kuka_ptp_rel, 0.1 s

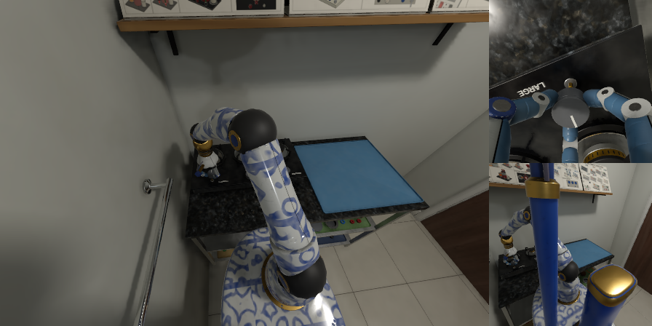R joints -21 37 9 92 -8 52 -3, 509 237 125, 1 -1 -100, 79 61 0, 32, tips 0 -23 146, 20 12 146, -22 12 146. Torso joints 580. Base. Camera 17 141 761, 64 -9 -76, -13 -99 0

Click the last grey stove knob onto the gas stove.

PTP_REL {A1 -0.18, A2 -0.11, A3 0.08, A4 0.82, A5 -0.17, A6 -0.75, A7 -0.06}
GRIP(17.4)
